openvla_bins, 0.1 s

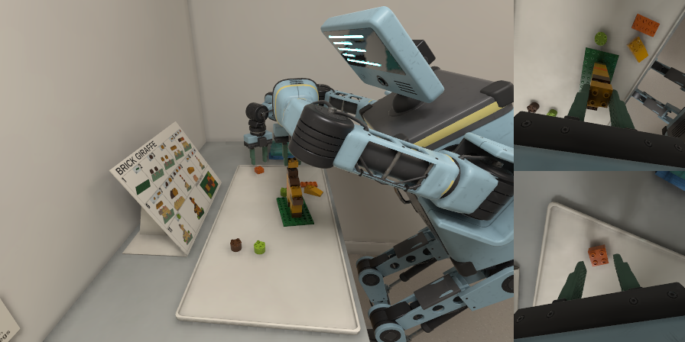R 9 -45 1162, 4 90 44, 88 -24 40, 44. L 113 -32 864, 5 89 45, 100 -8 4, 31. Base. Camera 531, -5 -90 -44

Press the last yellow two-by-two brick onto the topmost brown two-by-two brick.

128 128 128 128 128 128 103 128 130 129 128 128 128 47 128 128 128
